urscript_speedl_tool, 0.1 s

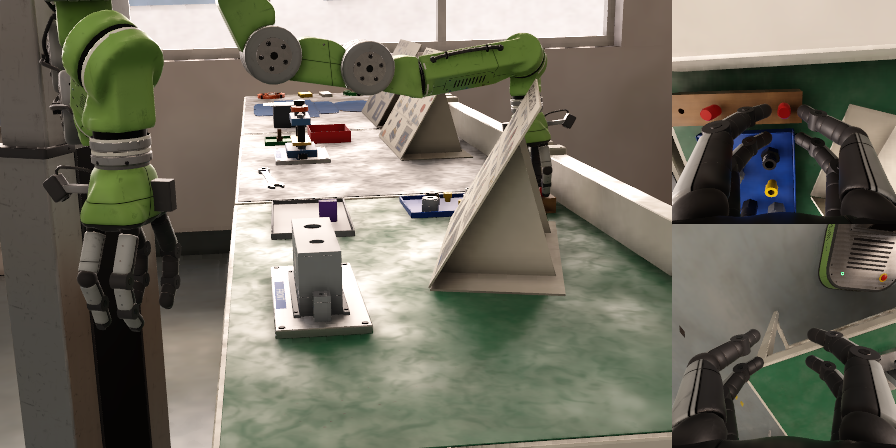R -217 302 875, 0 100 0, 26 0 96, 52, tips 18 -34 147, 18 34 146, -18 34 147, -18 -33 146. L 374 366 1691, 10 99 0, 1 0 -100, 28, tips 19 22 147, 18 -22 147, -18 -22 147, -18 22 147. Base. Camera 412, -1 24 97, 100 3 0

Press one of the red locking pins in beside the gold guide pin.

speedl(in_tool([0.000, 0.000, 0.000, 0.00, 0.00, 0.00]), a=5) # right
rq_move(150) # right
set_thumb([0.000, 0.000, 0.000]) # right
set_index([0.000, 0.000, 0.000]) # right
set_middle([0.000, 0.000, 0.000]) # right
set_ring([0.000, 0.000, 0.000]) # right
speedl(in_tool([0.000, 0.000, 0.000, 0.00, 0.00, 0.00]), a=5) # left
rq_move(215) # left
set_thumb([0.000, -0.025, 0.000]) # left
set_index([0.000, 0.031, 0.000]) # left
set_middle([0.000, 0.026, 0.000]) # left
set_ring([0.000, -0.031, 0.000]) # left
set_base([0.000, 0.000, 0.00])
